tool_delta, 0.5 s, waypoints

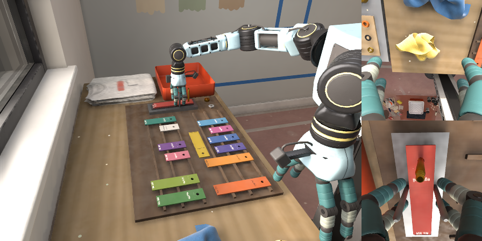R -18 580 1093, 0 100 0, 21 0 -98, 44, tips 19 -30 131, 19 30 131, -19 30 131, -19 -30 131. L 215 362 313, 0 100 0, -25 0 97, 112, tips 19 66 131, 19 -66 131, -19 -66 131, -19 66 131. Base. Camera 1434, -1 54 84, 100 1 0

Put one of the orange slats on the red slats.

R511556414500500500501t500500500i500500500m500500500r500500500 L500500500 B500500500
